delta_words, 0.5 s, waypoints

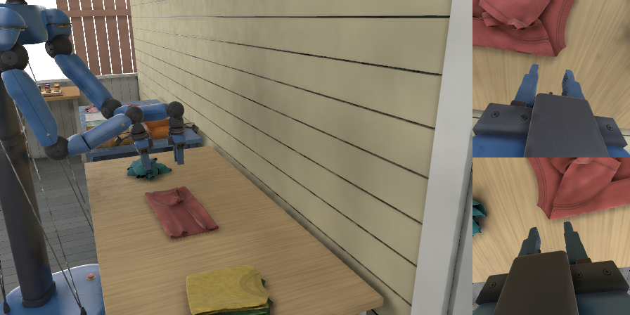R -399 607 1686, 12 99 6, 38 1 -93, 40. L -267 607 1741, 0 100 0, -38 0 93, 40. Base. Camera 753, -1 33 95, 100 3 0

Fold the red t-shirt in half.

R right 1 down 93 near 3 tipnear 1 tipleft 1 L right 1 down 93 near 1 tipnear 1 B500500500
